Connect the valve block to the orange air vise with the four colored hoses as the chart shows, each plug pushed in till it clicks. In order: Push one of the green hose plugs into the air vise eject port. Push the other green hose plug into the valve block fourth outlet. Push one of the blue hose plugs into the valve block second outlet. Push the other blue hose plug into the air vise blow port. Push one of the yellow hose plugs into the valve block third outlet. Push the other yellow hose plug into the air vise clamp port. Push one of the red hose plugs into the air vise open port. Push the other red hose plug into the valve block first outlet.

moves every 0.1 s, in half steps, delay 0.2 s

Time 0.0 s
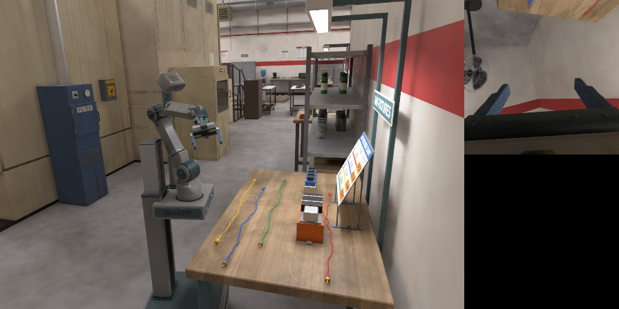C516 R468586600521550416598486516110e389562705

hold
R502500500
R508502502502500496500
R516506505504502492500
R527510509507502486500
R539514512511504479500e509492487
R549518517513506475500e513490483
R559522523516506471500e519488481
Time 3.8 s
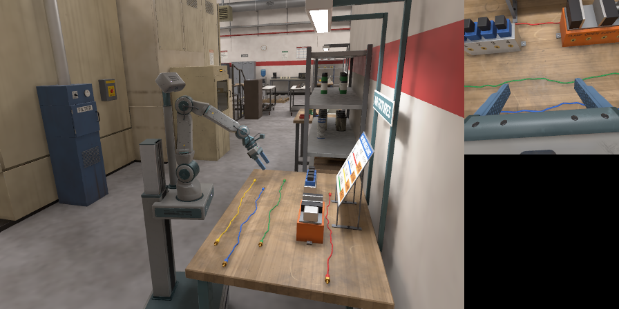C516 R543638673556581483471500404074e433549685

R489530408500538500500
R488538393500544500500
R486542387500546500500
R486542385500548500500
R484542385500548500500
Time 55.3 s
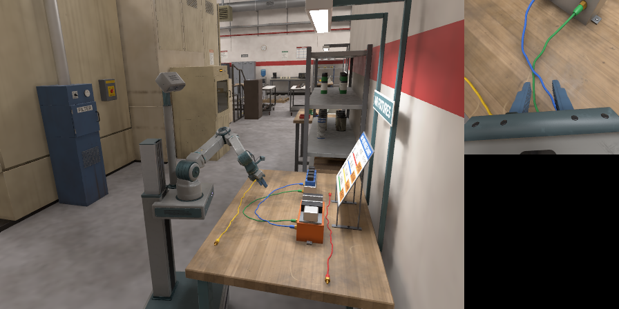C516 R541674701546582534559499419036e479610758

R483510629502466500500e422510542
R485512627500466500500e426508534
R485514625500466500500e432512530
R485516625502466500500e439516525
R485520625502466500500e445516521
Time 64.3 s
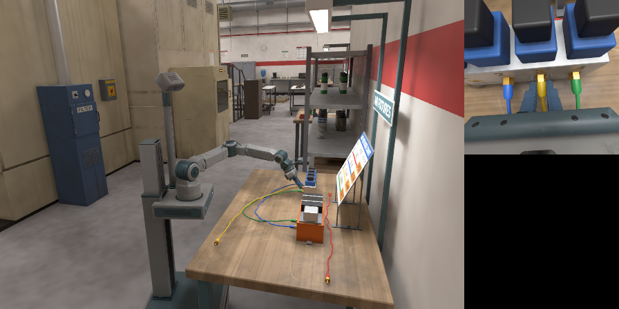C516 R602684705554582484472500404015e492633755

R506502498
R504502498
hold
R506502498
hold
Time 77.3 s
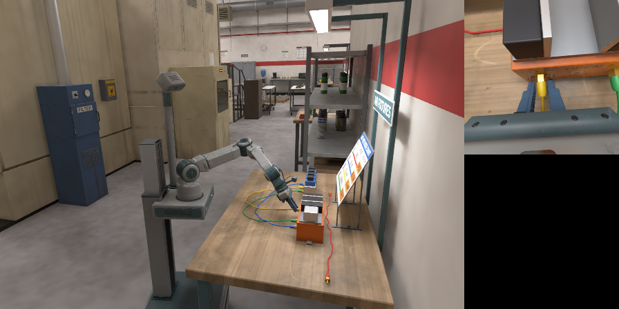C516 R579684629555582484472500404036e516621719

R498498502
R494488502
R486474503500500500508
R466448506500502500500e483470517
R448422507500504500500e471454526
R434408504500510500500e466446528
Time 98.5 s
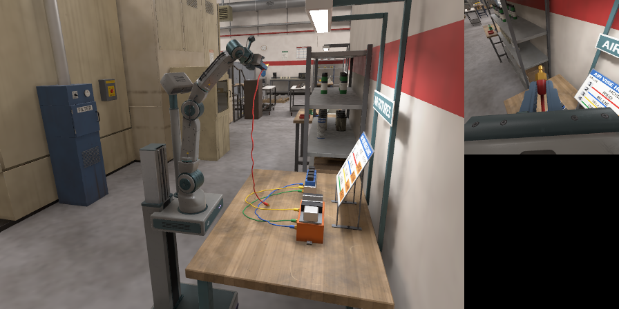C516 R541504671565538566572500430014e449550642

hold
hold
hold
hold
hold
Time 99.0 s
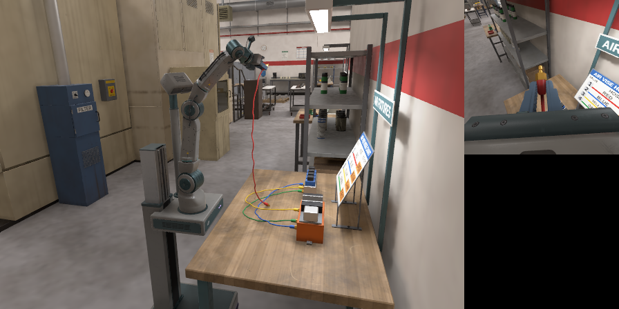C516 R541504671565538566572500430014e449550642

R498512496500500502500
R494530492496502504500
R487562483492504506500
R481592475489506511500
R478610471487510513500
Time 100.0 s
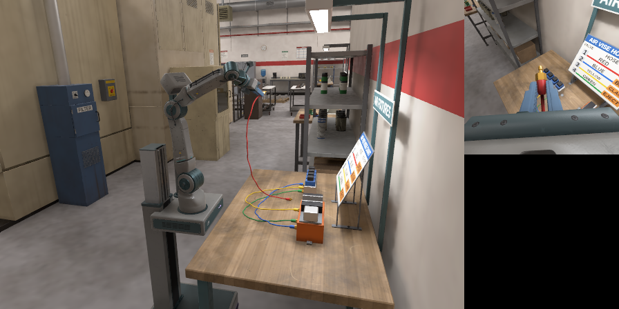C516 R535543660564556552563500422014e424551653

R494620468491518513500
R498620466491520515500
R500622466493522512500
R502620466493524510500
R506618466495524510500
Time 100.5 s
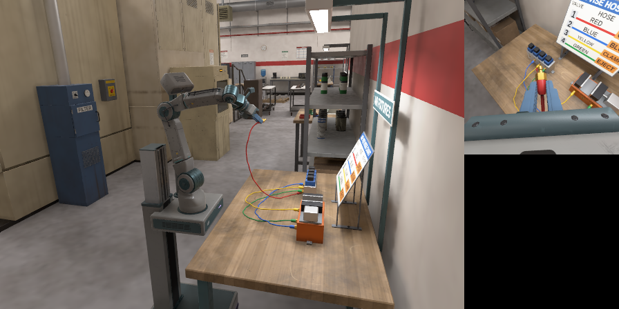C516 R534577651565567536548500412014e415554658

R510620465495526510500
R514620467497528510500
R514618467496528508500e526494507
R518618467496528508500
R522618467498530506500
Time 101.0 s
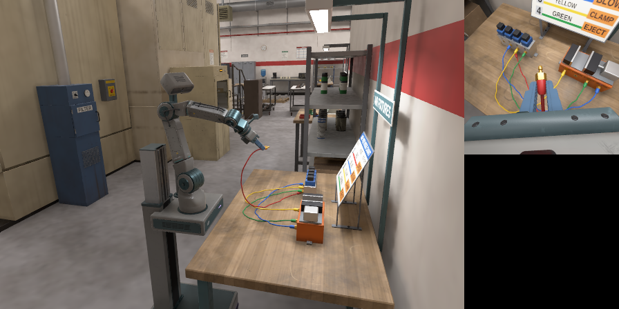C516 R537610642565574517526500403014e417553661

R524616467500532504500
R526614468500530504500
R526614468500528504500
R526614468500528504500
R525598473500524502500
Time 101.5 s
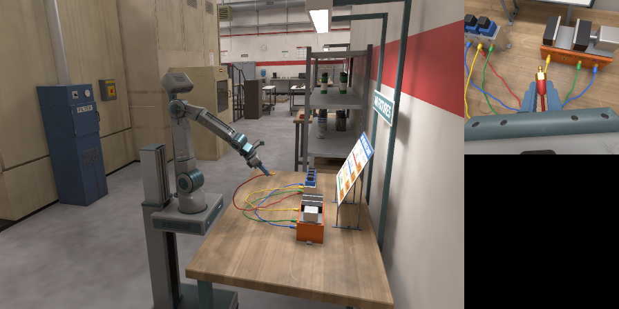C516 R543642633563578499498500400014e435550652

R523580479500518500500
R519576479500516500500
R527588474500516502500
R538600470500516502500e620538417
R548594469500514502500e618550417
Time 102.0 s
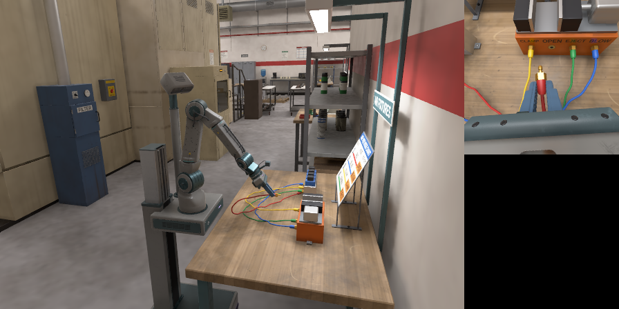C516 R549667626561579487480500402014e461552635

R554576471500510500500e600552434
R551550477500506500500
R545528481
R530510490
R514502495
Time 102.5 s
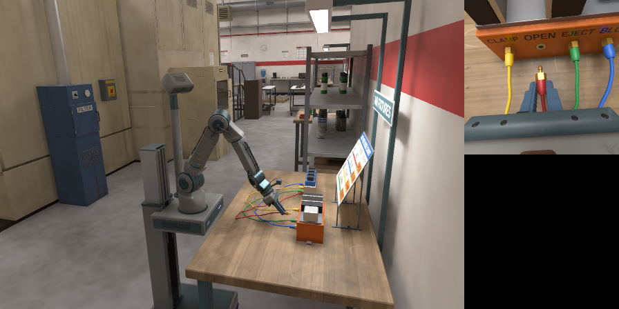C516 R564686618558579483472500404014e485563621

R506498500
hold
R500500500
hold
hold
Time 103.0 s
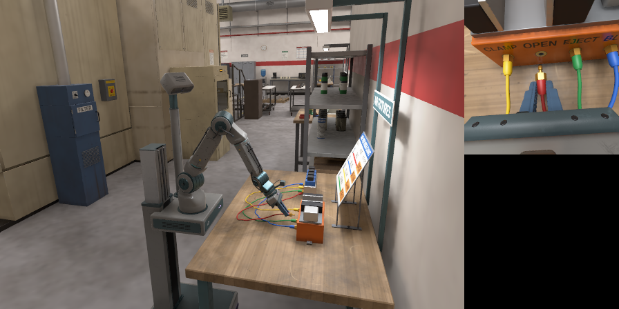C516 R565686618559579483472500404014e486564620

R506498496
R511496489
R515498489
R520498493
R518500495
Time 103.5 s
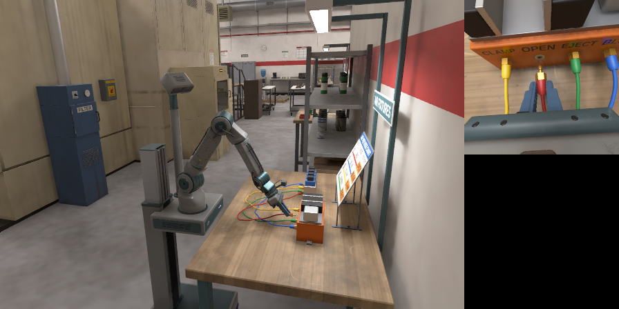C516 R567685616559579483472500404014e486565620

R516500495
R516500495
R516498495
R510498495
R508498498500502498500
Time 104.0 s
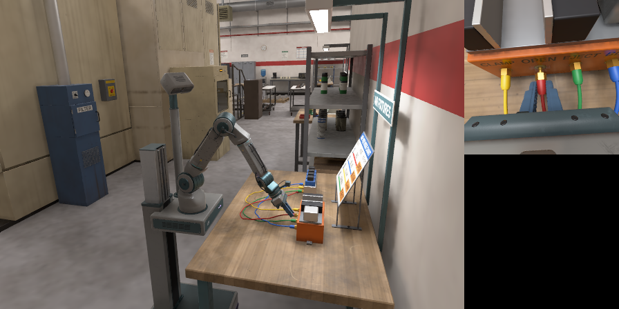C516 R571685615558580483472500404014e489566621

hold
hold
hold
R516500495
R524500491
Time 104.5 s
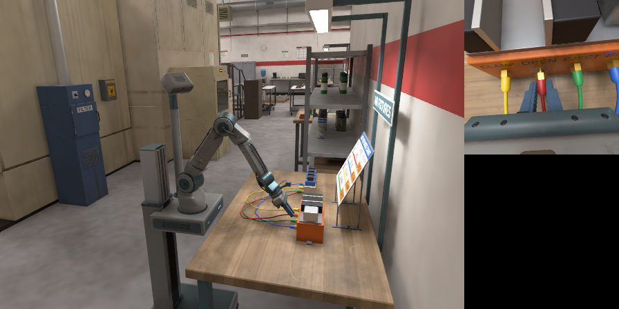C516 R572685615558579483471500404014e489566621

R526498491
R530496490
R528498490
hold
R510500495
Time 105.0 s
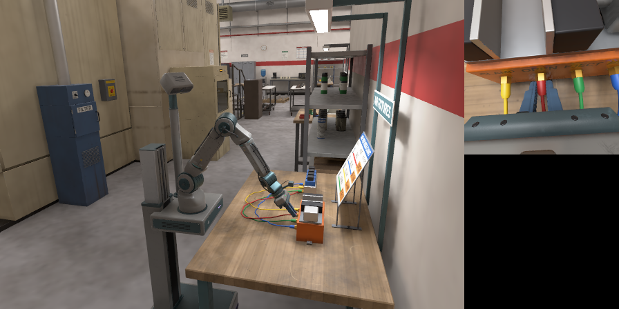C516 R574685614558580483472500404014e491567623

R504500498
R502500498
hold
hold
R500500498
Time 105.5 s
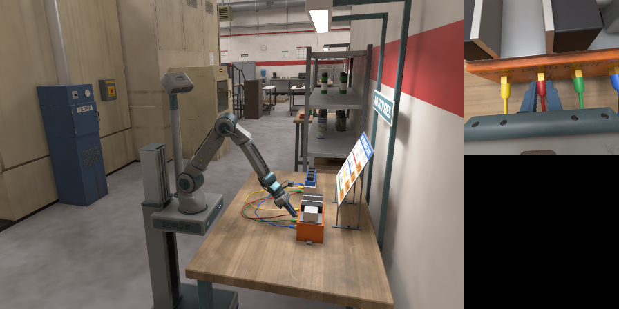C516 R574685614559579483472500404014e490567622

R498500498500500500521
hold
hold
R500500500
R498498502
R494488502
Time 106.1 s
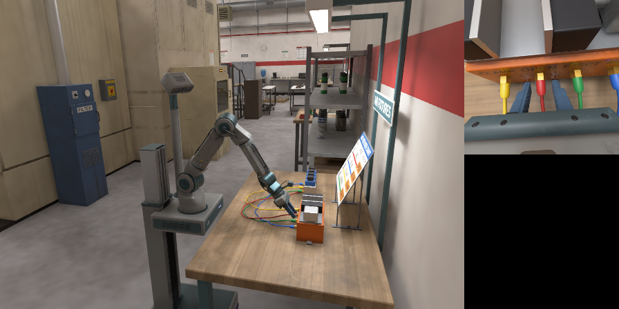C516 R574685614559579483472500404035e490567622

R486476509
R468458530
R453446559500498500500
R451452587500492500500e441462559
R460470610500482502485e453474551
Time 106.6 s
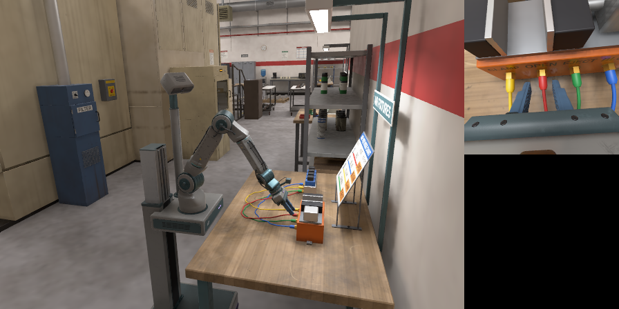C516 R567677621559579483472500404035e481560630

R471486622500470504500e468484542
R477494629500462506500e482490535
R481502629500460506500e496496530
R485508629500458506500e508502530
R489514631500458506500e520508529
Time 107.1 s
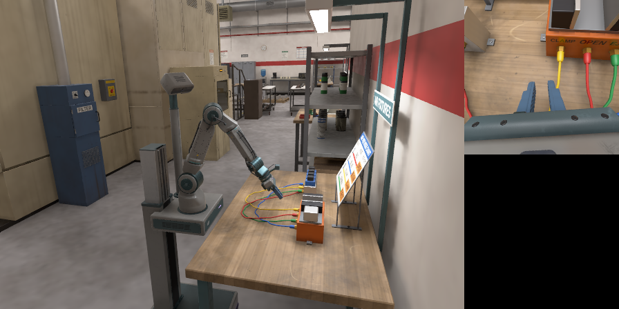C516 R560672651559581497496500400020e473555641

R491518631500458506500e530512530
R495530624498458506500e544520530
R500542614498460506500
R505554586500468504500
R505556554500478502500
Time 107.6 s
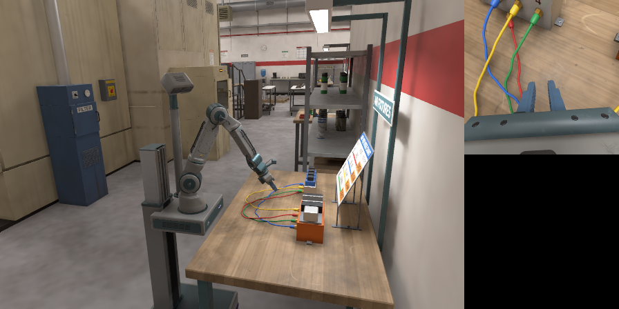C516 R558679685551584518535499406020e484560650

R505540522502488500500
R502520508
R500508500
hold
hold
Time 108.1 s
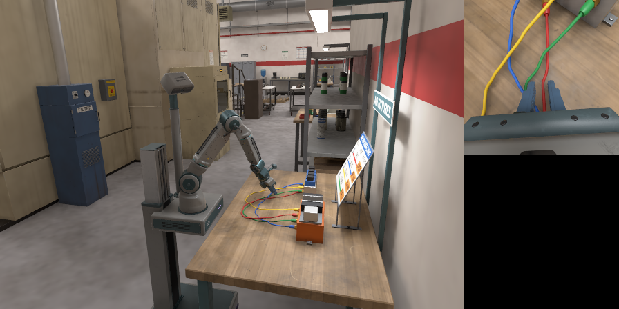C516 R559689696547585525548500412020e496568646

hold
R500502498
R500506498
R502510498
R502512498
R502512500
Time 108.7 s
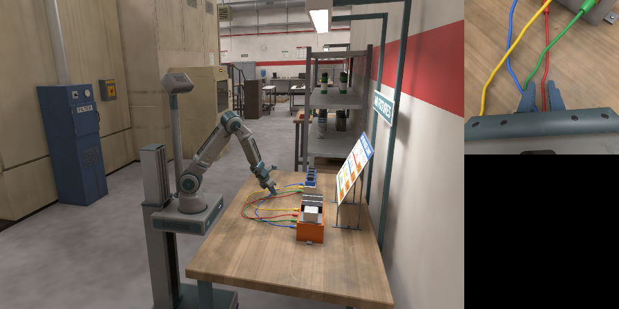C516 R559691695547585525548500412020e497569645

R502510500
R502510500
R500512498
R500512498
R500510500
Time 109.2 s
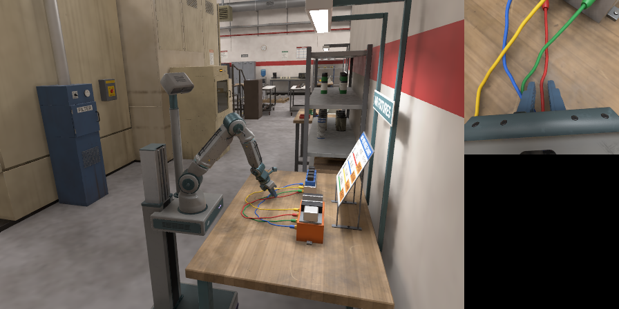C516 R559694695547585525548500412020e501571643

R500510502
R498510500
R500510500
R500512500
R500500500
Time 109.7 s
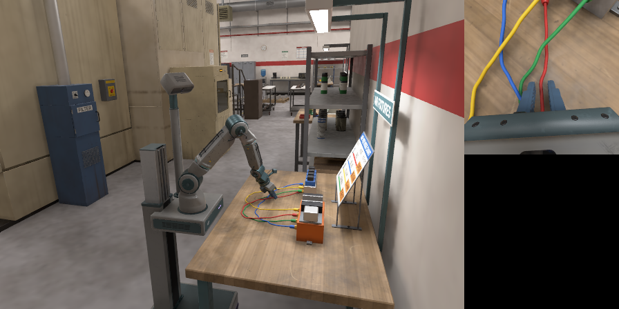C516 R559696695547584525548500412020e503573642

hold
hold
hold
hold
hold
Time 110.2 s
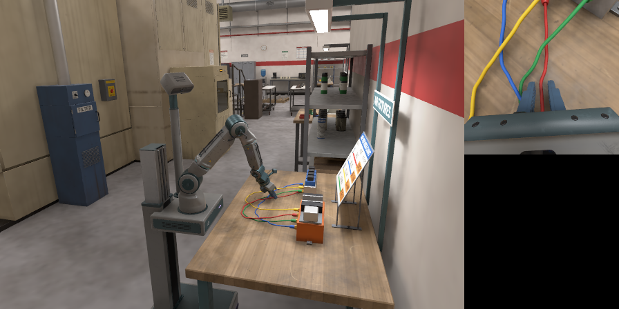C516 R559696695547585526548500412020e503573642

hold
hold
hold
R500500500500500500480
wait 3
R498496496498500502500
R491492490498498502500
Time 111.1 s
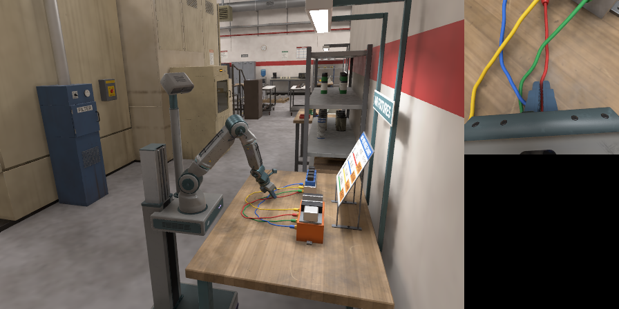C516 R559696695546585525548500412005e503573642

R481482475498496502500
R467472450498492504500
R462464432498488504500
R460462424498488504500
R462458422500486502500
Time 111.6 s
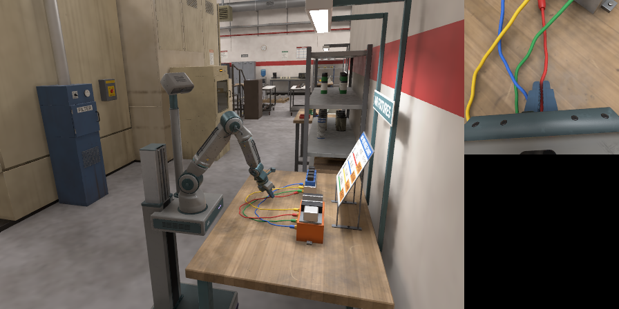C516 R553690686543587526553500415005e493566638

R466454422502486498500
R472448425502486496500
R478440435504484496500e415474455
R485436449506484494500e418476475
R494438462508488494500e431480492
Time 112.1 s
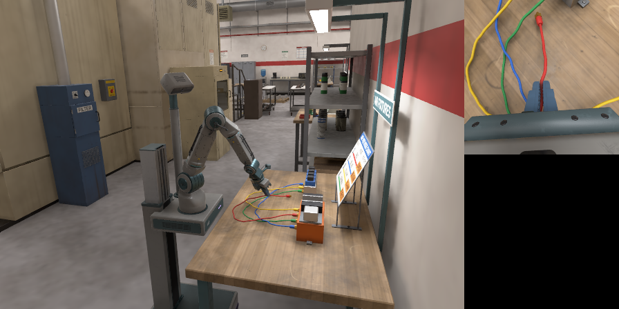C516 R544677665540586533564500423005e472557622

R499452476506492494500e450486501
R501470488504496496500
R502486496502498498500
hold
hold
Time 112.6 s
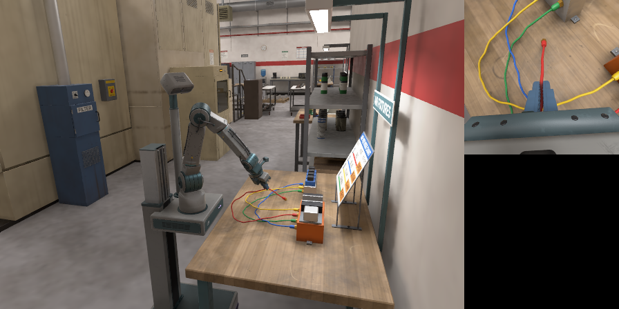C516 R543666660541582539569500428005e460554622

hold
hold
R500486502502498498500
R500470508504496496500
R503440518508494494500
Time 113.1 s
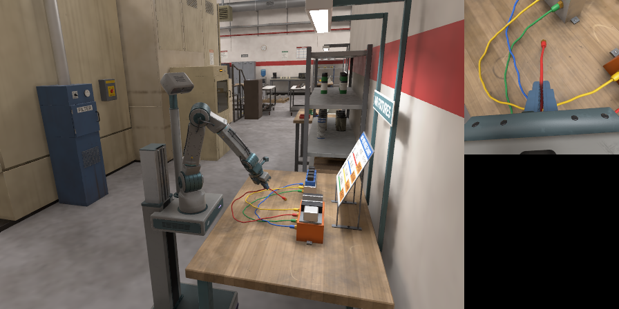C516 R543664660542582540570500429005e459554623

R504414532511490489500e447478591
R505408548513488489500e452482649
R510410564513486489500e467496660
R514414579511484489500
R513426591512484491500
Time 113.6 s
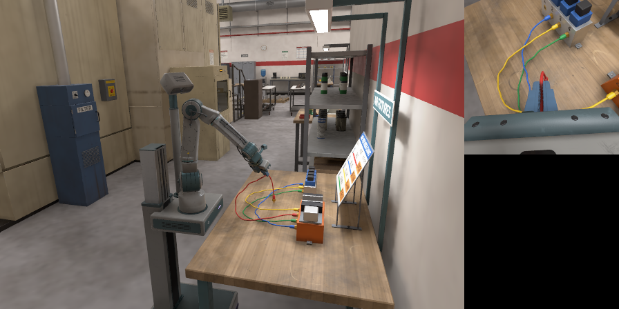C516 R545642672544573552577500436005e448550652

R516446603510484493500e496500508
R518466615506484496500e512500495
R523482617504486498500e520508535
R521494617502488498500e523520581
R521508619500490500500e525528597
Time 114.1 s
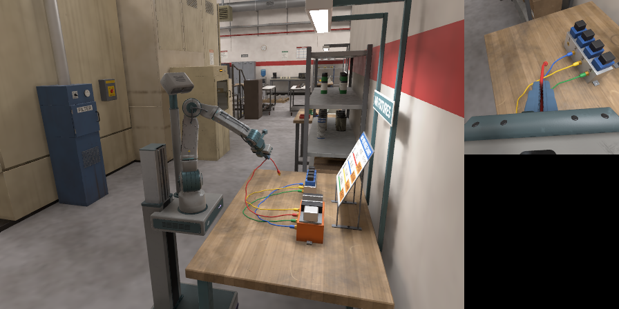C516 R549631699539569561584500446005e447551663

R523518617500492500500
R524530611500492500500
R522540607498494500500
R520558599496496502500
R515574585494496502500
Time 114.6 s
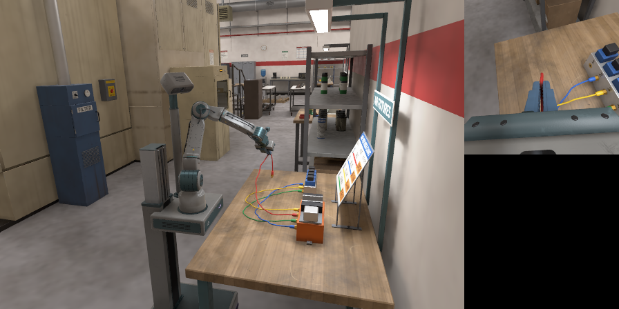C516 R555638730533570563589500454005e455562689

R510592564492496504500
R504606542490498505500
R495614512488500505500e527550547
R485616487488500505500e524542535
R480608463488500507500e522538529
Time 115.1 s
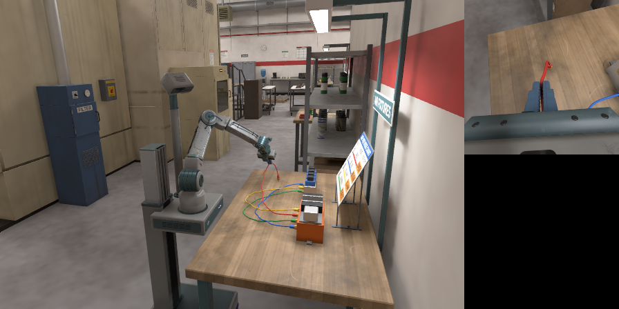C516 R557664746528576558590500456005e463577707

R475598451486500507500e519532523
R477578449488500505500
R481556455492500504500
R486536471494500502500
R491518484496500502500
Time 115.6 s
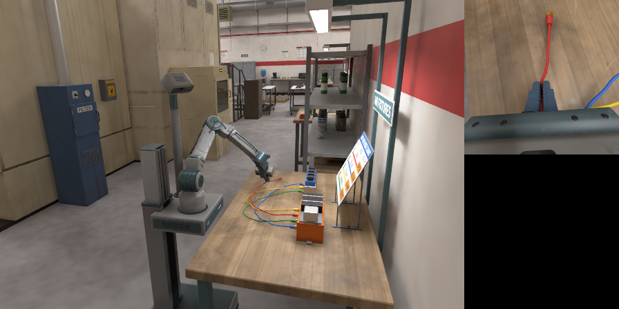C516 R552688734524583550590500456005e468585713

R496506492
hold
hold
hold
R500500500500500500531
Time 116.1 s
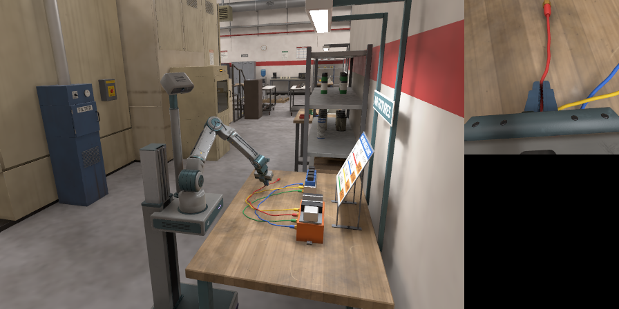C516 R551690732524584549590500456005e468586714

hold
hold
hold
R500498502
R505494510
R513488525502500498500
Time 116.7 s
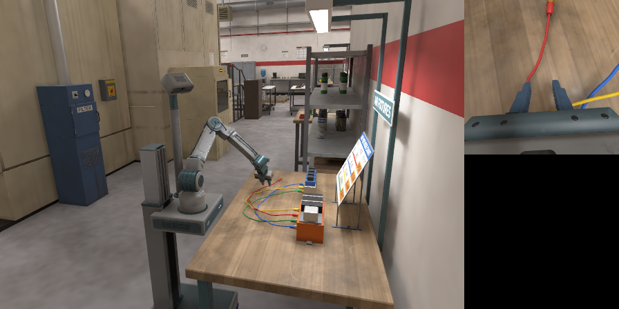C516 R551690732524584549590500456036e468586714

R531484550
R546484572504500498500
R557488585
R561494587504502498500e531544518
R561500587506502498500e535548516
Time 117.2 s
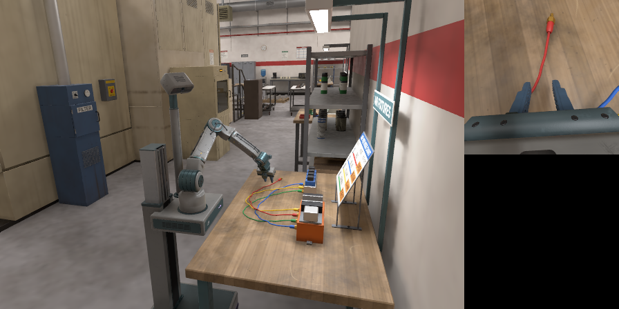C516 R560687747525583550590500456036e470592717

R557506583e535558520
R546512572504500498500e524566527
R535514556506500496500e517558523
R520512533
R511506513
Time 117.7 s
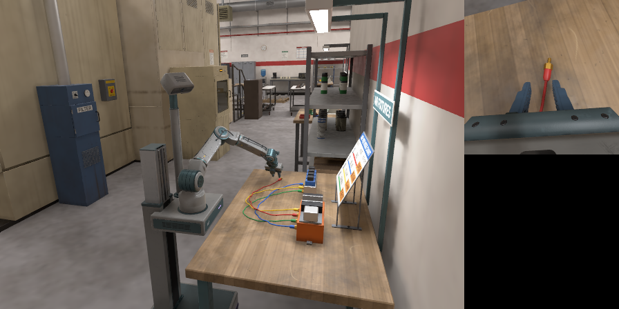C516 R573689766526581552590500455036e478607723

hold
hold
R500500500
hold
R500500498500504500500
R502504494500512500500
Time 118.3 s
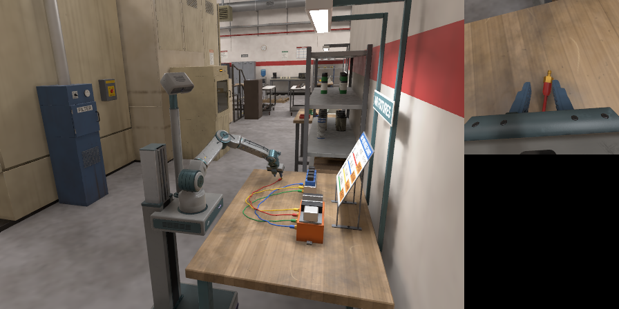C516 R575690770527580554589500455036e479609723

R504506492500518500500
R504508492500520500500
R503510490500522500500
R503510490500520500500
R502510496500512500500
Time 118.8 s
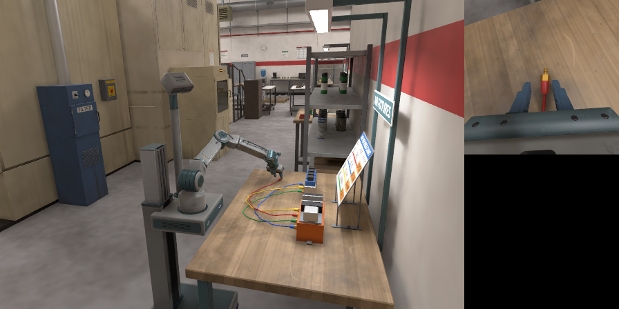C516 R576692768534580550582500443036e475610725

R502510498
R500510498
R500510498
R500510500
R500512500
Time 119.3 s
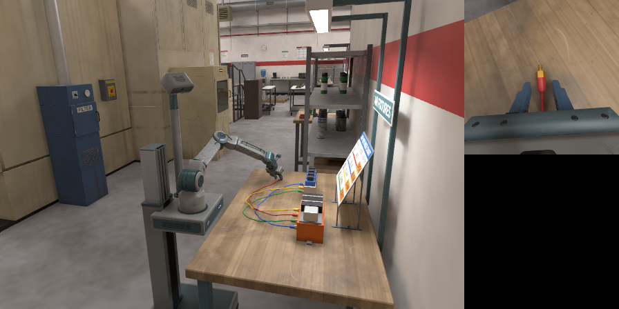C516 R576695767538580547578500437036e475611726

R500512500
R500510500
R500510500
R500500500
hold
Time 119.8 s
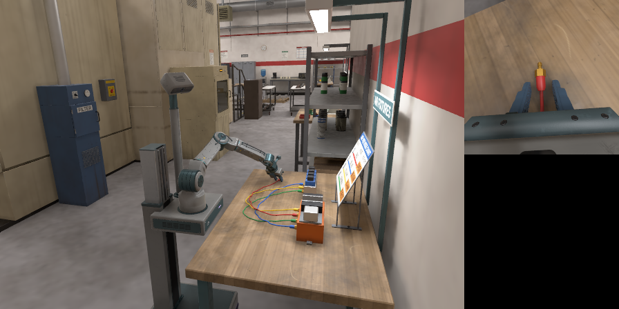C516 R577697767538580547578500437035e475613727

hold
hold
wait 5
R504498508
R511498513500500500464
R509500510
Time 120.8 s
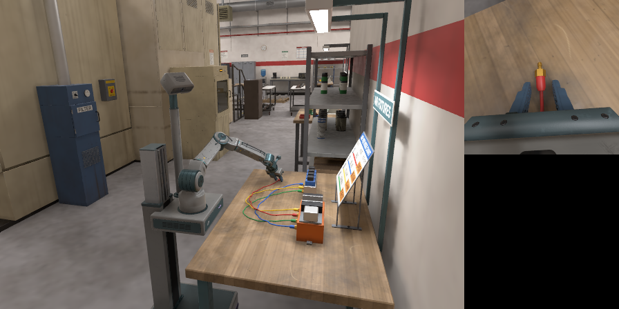C516 R577697768538580547578500437036e475613727

hold
hold
R500498500
R500494500
R500484500
